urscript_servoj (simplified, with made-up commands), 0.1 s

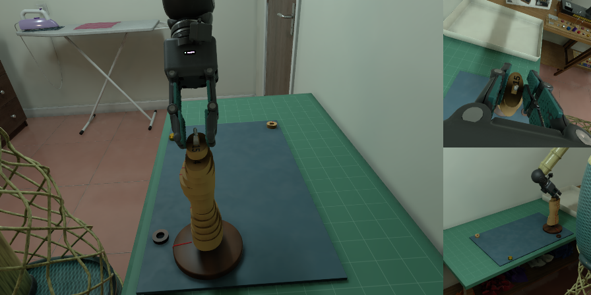R joints 119 22 36 114 93 87 -9, 637 -251 281, -3 -71 -71, -100 5 -1, 32. Torso joints 818. Camera 653 -638 498, 5 84 -54, 99 -9 -5
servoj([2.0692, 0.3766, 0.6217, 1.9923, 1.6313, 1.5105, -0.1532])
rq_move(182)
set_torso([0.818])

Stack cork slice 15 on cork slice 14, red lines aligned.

servoj([2.0578, 0.3740, 0.6173, 1.9889, 1.6231, 1.5018, -0.1473])
rq_move(194)
